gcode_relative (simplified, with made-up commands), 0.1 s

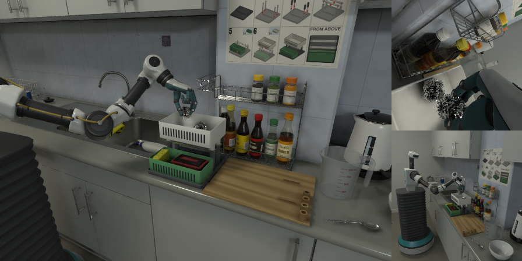R 432 -677 1068, -27 -25 -93, 41 -90 12, 19, tips 15 26 126, 24 59 126, 6 59 126, -10 41 64, -21 39 58. Base. Camera -429 -1067 1376, 86 35 -38, 37 -93 -1

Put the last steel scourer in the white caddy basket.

G91 G1 X-7.4 Y-13.8 Z-8.9 A-0.5 B-0.8 C-2.9 S3.6
